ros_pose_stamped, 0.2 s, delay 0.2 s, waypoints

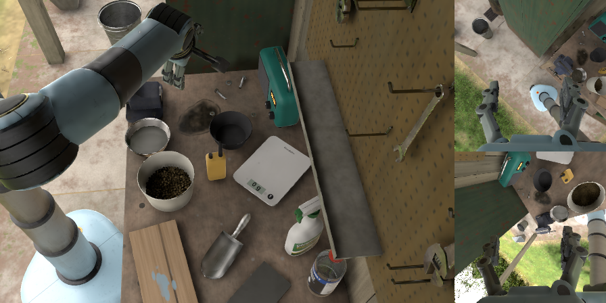R 446 -348 527, 42 38 -83, -82 -24 -52, 104. L 352 368 582, 44 -1 -90, 7 -100 5, 104. Camera 28 -915 1202, 38 40 -83, 72 -69 -1
right_pose: {position: {x: 0.4460, y: -0.3475, z: 0.5273}, orientation: {x: -0.784, y: 0.546, z: -0.065, w: 0.289}}
right_gripper: {position: 0.1040}
left_pose: {position: {x: 0.3520, y: 0.3677, z: 0.5821}, orientation: {x: 0.974, y: 0.039, z: 0.223, w: 0.015}}
left_gripper: {position: 0.1040}

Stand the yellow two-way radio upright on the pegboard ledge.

right_pose: {position: {x: 0.4818, y: -0.3267, z: 0.4368}, orientation: {x: -0.624, y: 0.664, z: 0.015, w: 0.411}}
left_pose: {position: {x: 0.3513, y: 0.3676, z: 0.5825}, orientation: {x: 0.974, y: 0.039, z: 0.223, w: 0.015}}
